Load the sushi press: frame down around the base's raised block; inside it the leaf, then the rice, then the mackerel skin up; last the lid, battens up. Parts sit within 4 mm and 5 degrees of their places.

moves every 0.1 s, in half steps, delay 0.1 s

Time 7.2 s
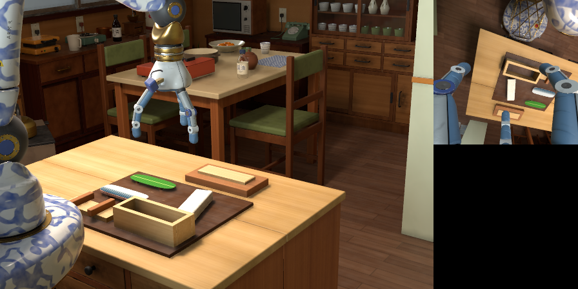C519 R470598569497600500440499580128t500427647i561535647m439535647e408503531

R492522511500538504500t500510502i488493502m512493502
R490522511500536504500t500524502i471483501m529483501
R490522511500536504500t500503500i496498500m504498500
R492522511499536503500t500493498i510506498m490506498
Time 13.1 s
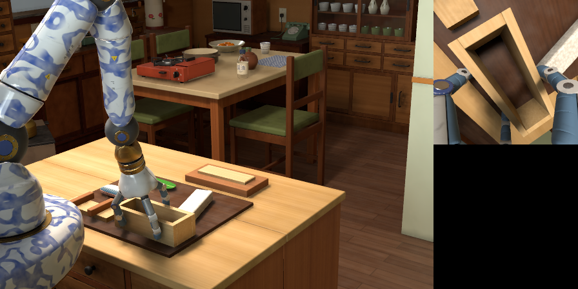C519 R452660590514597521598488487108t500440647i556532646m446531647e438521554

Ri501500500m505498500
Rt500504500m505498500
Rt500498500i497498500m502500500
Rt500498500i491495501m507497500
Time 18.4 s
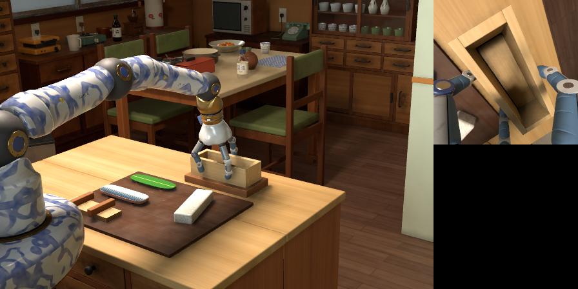C519 R495656665513597518599489488099t500443647i556531646m454522647e435572595

R486500480
R489500485
hold
R497500495
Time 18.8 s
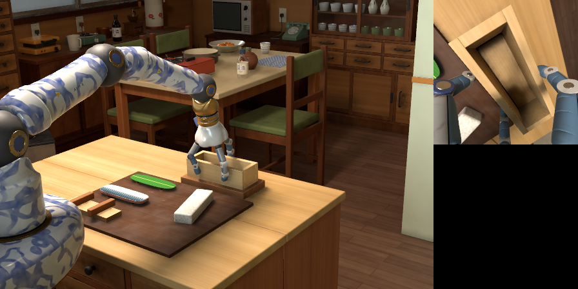C519 R493656662513597519599489488098t500444647i556532646m455522647e432567595

hold
hold
hold
hold
Rt500501500i486493500m505501500
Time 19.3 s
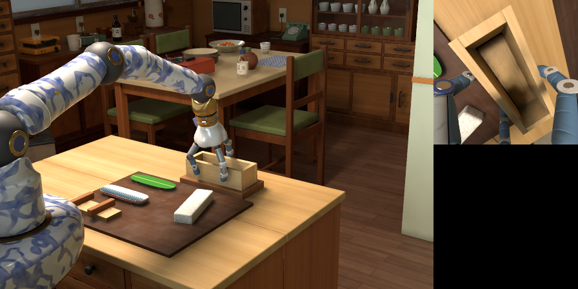C519 R493656662513597518599489488098t500444647i556532646m455522647e432567595

R501498502t500496501i493497501m498505501
Rt500490500i500501500m489510500
R500494500t500489500i503503501m487511500
R502486499t500491499i503503500m488512499
R500474500t500496499i503502500m493506499
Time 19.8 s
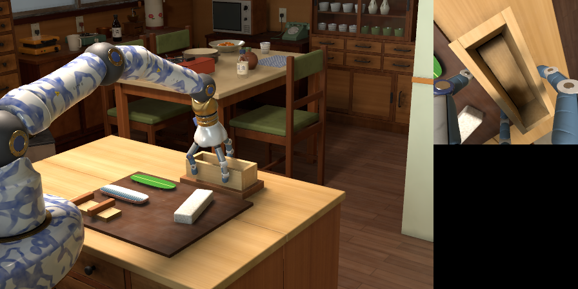C519 R493655662513597518599489488115t500434647i558533647m444531647e432566595

R500460500t500499500i501500500m498502500
R500452500
R500458500m501499500e491484500
R500470500
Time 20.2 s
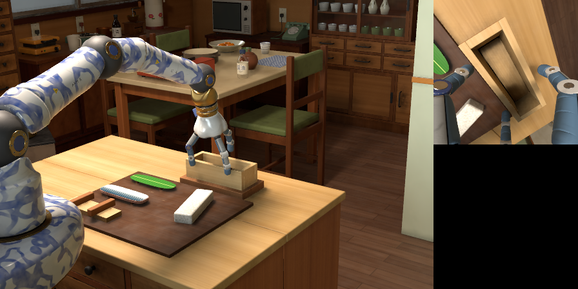C519 R493647662513597518599489488122t500432647i560534647m440535647e431562594

hold
R499496498
hold
hold
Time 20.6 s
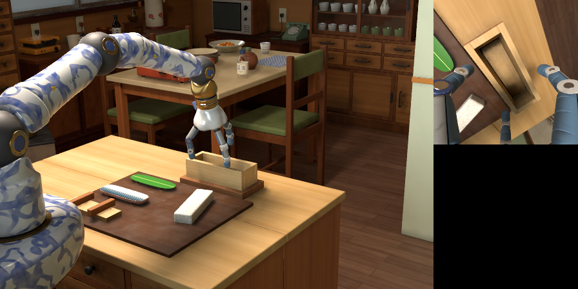C519 R493644662513597518599489488121t500432647i560534647m441534647e430561594

hold
R492492502498502501500t500502500i498499500m502499500
R480484505498504501500t500508500i493496500m507496500
R459484511496510502500t500511500i490494500m510494500
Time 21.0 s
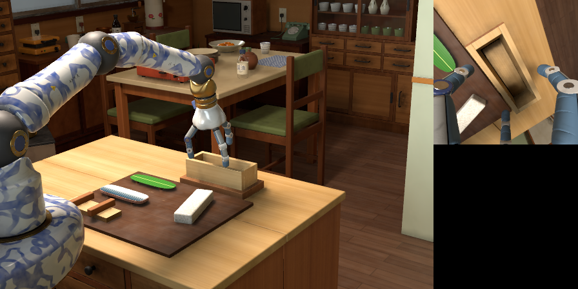C519 R491643662513598517599489487116t500434647i558533647m443533647e429560595

R436492515495518504500t500510500i490494500m510494500
R418500519492524506500t500507500i490494500m510494500
R407506522491526509500t500504500i490494500m510494500
R403512524491526509500t500504500i490494500m510494500
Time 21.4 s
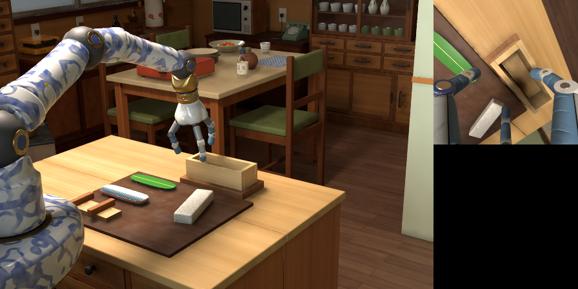C519 R474643666511599511596493472090t500445647i545526647m455526647e419559598

R402516522493526508500t500506500i496498500m504498500
R404518521493528508500t500508500i496498500m504498500
R404522521494528510500t500508500i497499500
R408530521494528512500t500503499i494497499m506496499
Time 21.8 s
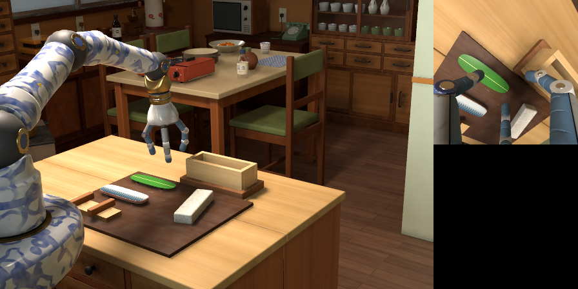C519 R453647671506600504588496453076t500453647i539523647m461522647e409561602

R414538519494526512500t500513498i479488495m520488495
R432544515495520509500t500501500i499499500m501499500
R450548511498512505500t500501501i504502501m496503501
R472540507499506503500t500497501
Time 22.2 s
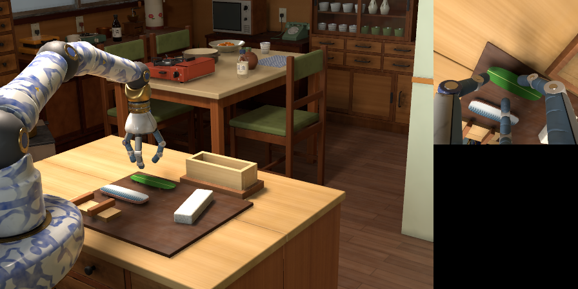C519 R438656674500600500580500441062t500458646i532518646m468518646e404568604

R488528503
R498516501
hold
hold
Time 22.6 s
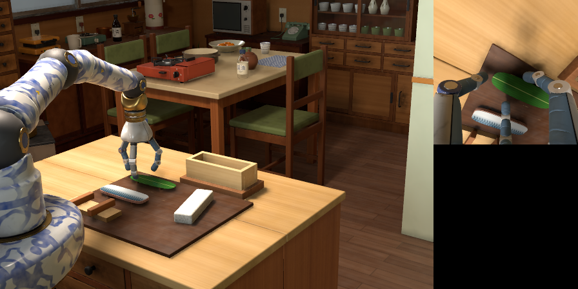C519 R436660674500600500580500440070t500457647i537521647m463521647e404571605

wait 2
R499502498
R501506497500498500500
R501508497
R502510499502498499500
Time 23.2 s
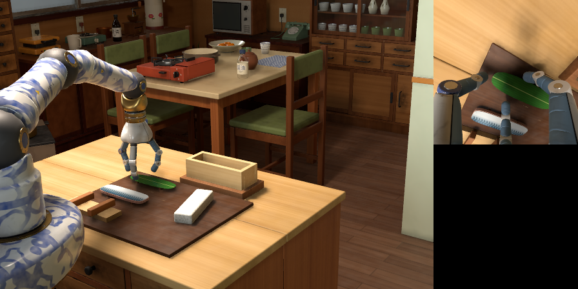C519 R437661674500600500580500440070t500457647i537521647m463521647e404571605

R500510500
R499510498500498500500
R499510498
R500510500
